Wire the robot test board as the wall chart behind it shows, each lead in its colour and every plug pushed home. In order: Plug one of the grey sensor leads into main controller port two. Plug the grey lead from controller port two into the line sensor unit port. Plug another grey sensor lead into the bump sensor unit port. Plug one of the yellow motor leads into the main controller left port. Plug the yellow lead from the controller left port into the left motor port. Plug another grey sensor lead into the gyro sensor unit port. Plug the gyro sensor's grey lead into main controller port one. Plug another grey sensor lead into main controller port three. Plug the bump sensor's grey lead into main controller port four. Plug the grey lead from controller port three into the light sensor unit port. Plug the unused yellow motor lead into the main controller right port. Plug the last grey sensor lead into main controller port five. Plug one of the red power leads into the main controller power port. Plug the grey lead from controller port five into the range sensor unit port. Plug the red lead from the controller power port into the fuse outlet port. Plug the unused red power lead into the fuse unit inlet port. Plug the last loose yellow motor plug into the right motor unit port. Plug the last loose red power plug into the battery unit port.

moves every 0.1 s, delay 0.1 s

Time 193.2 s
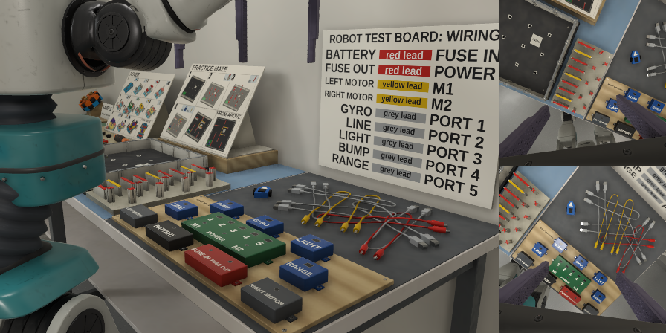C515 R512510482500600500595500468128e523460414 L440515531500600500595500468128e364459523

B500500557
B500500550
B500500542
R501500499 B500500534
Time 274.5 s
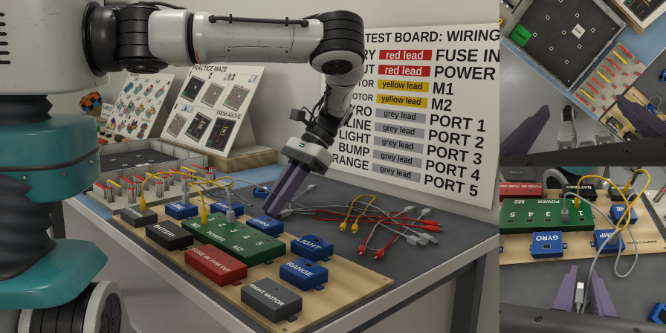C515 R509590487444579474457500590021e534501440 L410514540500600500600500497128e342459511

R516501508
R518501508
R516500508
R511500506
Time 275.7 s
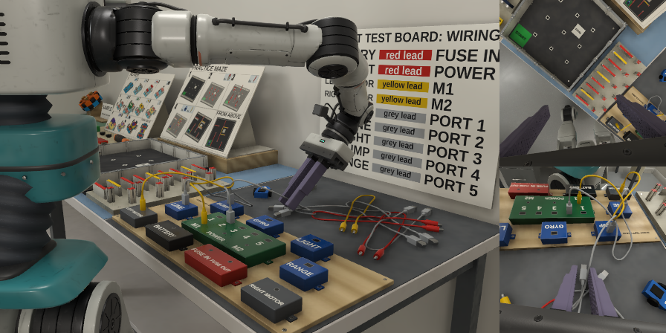C515 R518586491438573471458500591021e533503449 L410514540500600500600500497128e342459511

R504489489
R506500487
R504512491
R501519498
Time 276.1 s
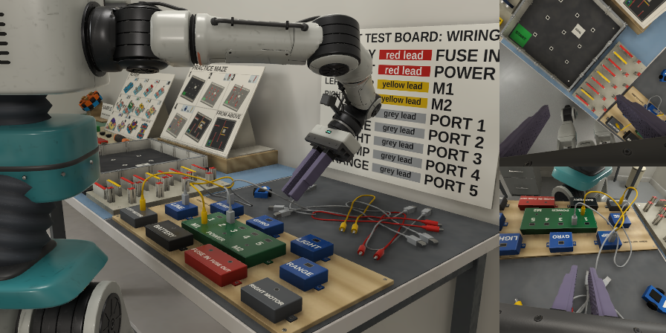C515 R520581487437571470458500591021e534502445 L410514540500600500600500497128e342459511

R497516506
R495510511
R495505512500500500500
R496504509
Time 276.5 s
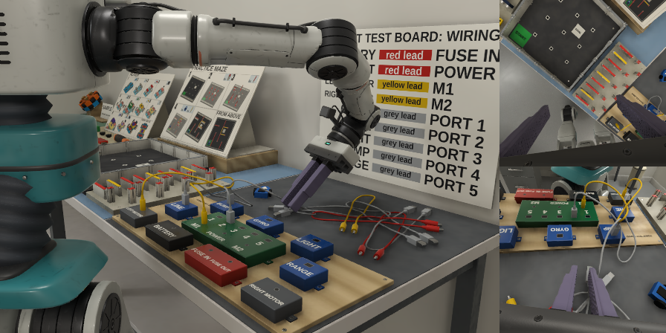C515 R519588489436571470457500590021e533504450 L410515540500600500600500497128e342459511

R497508505
R499511502
R500510500
R501510498
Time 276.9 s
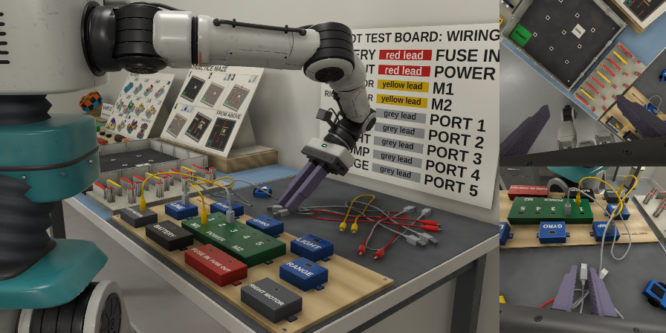C515 R518589492436571470458499591021e533505453 L410514540500600500600500497128e342458511

hold
hold
R500503499499500499500
R499497499500500499500
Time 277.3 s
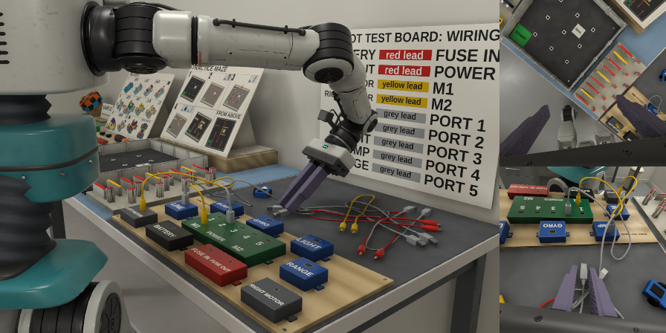C515 R518589492435570471458498591021e533506453 L410514540500600500600500497128e342459511

R493495496501497496500
R486496493501494493500
R485501493501496494500
R487506494
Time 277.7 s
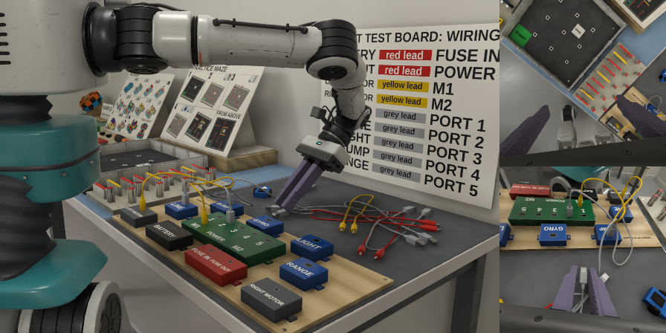C515 R515588490440574469454500589021e533504448 L410514540500600500600500497128e342459511

R493508497
R500507500
R507505505
R513504508
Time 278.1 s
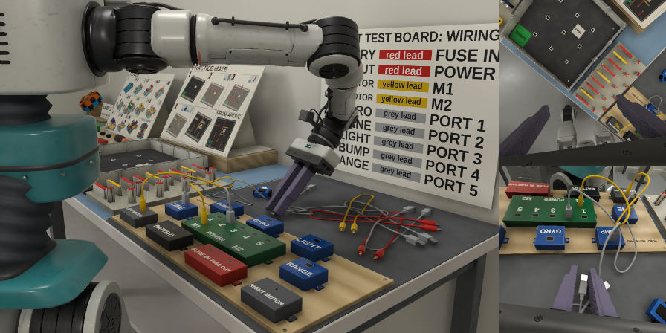C515 R511590489442575469453500588021e534503447 L410514540500600500600500497128e342458511

R516504509
R515504508
R511503505
R507503502
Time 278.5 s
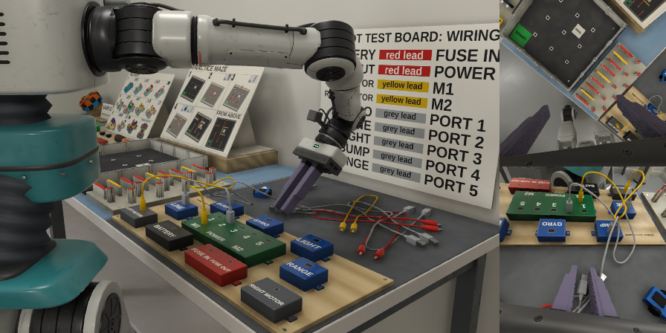C515 R516591492441574469453500588021e533505452 L410514540500600500600500497128e342459511

hold
hold
R502502500500500499478
hold
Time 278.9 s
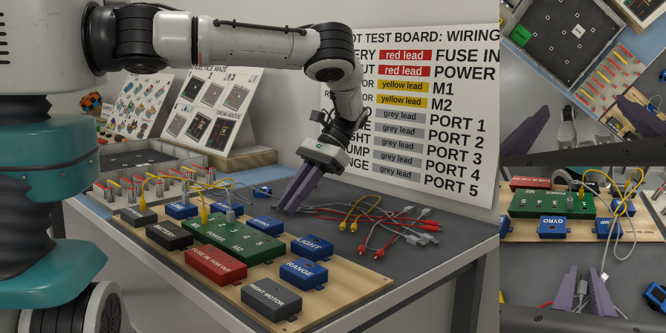C515 R517591493441575469453500588021e533505452 L410514540500600500600500497128e342459511

hold
hold
hold
hold
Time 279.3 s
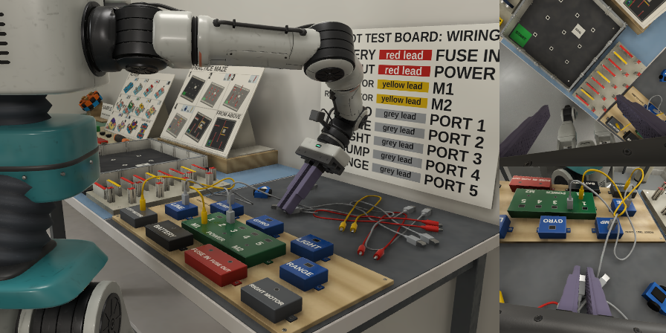C515 R517591493442575469452500588011e533505452 L410514540500600500600500497128e342459511

hold
hold
hold
R498501495500497500500
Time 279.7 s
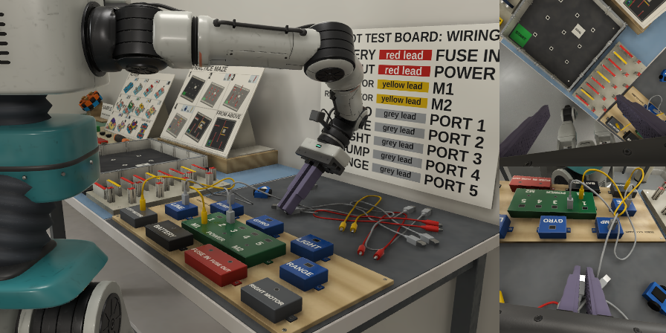C515 R517591493442575469452500588010e533505452 L410514540500600500600500497128e342459511

R493501489500494500500
R488501483500491500500
R486500481500490500500
R488500485499492500500
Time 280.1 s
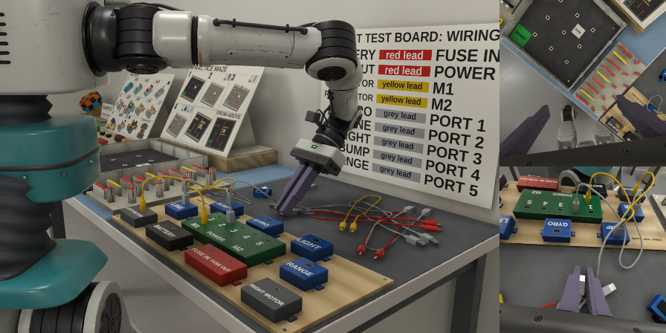C515 R515591489445575464445500584010e533504450 L410514540500600500600500497128e342459511

R493500490499495500510
R497500495500497501500
hold
R499500500
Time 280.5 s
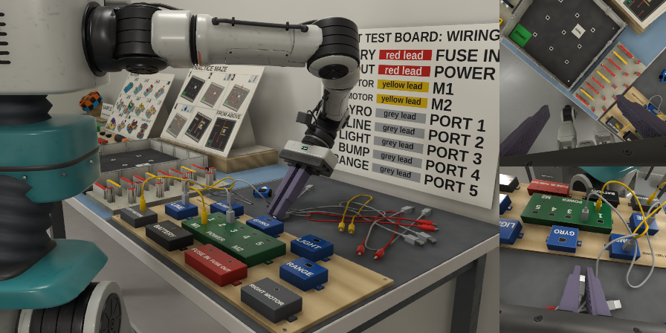C515 R511591484448575459438500579010e534503447 L410514540500600500600500497128e342459511

R500500501
R504501503498500501500
R509501506497500502500
R511501508
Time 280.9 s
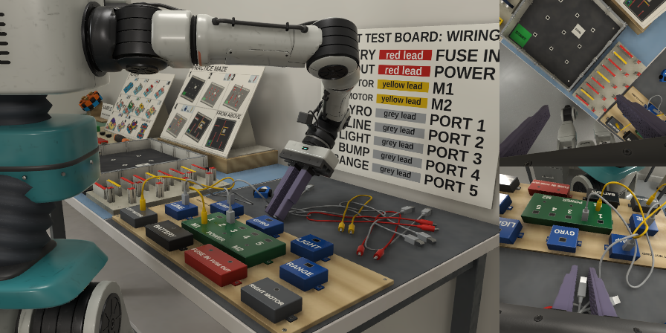C515 R512591484448574458438500578020e533504449 L410514540500600500600500497128e342459511

R511503508
R507503505
hold
hold
